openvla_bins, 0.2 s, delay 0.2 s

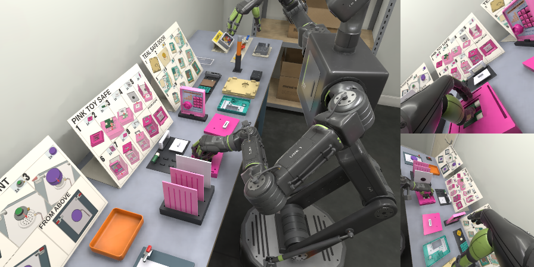R 180 -409 1266, 0 77 64, -94 21 -25, 96, tips 15 -12 123, 21 106 124, 4 106 125, -13 107 122, -28 104 102. L 4 84 1221, -41 64 65, 88 46 10, 20, tips 15 -29 124, 24 -63 126, 7 -63 125, -10 -41 62, -22 -40 56. Base. Camera 880, -1 -77 -64

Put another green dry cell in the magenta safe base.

128 128 128 128 128 128 255 128 128 128 128 128 128 128 128 128 128 128 128 128 128 128 128 126 126 128 128 128 51 128 128 128 128 128 128 128 128 128 128 128 129 128 129 129 128 128 128
